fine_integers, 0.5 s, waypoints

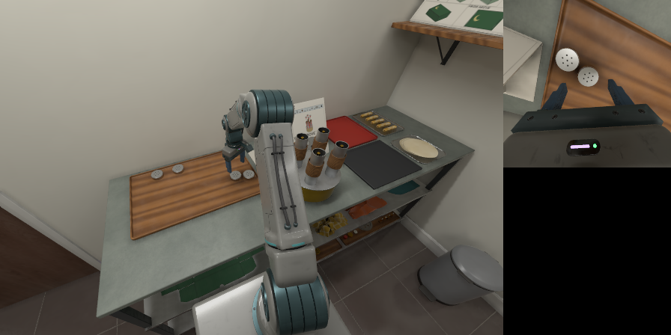R 637 -76 912, 0 0 -100, -48 88 0, 79. Base. Head -23 44. Camera -1 118 1545, 66 -28 -70, -39 -92 0
63694,-7578,91203,7703,-30425,-65,7868,0,0,0,-4032,7751

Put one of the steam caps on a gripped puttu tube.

64003,-7031,88129,8790,-30121,-64,7868,-5,-5,-3,-4030,7751
